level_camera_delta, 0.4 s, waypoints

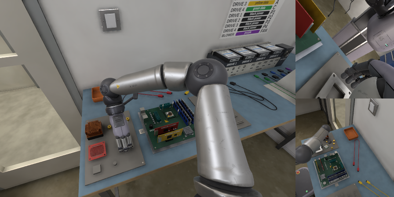R -82 448 266, 0 100 0, 32 0 -95, 52, tips 13 8 104, 18 72 106, 3 72 105, -11 73 103. Base. Head -30 42. Camera 476, 0 67 74, 100 0 0

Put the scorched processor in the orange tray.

R500448500500500500504t500497500i500502500m500500500r500501500 B500500500 E499500
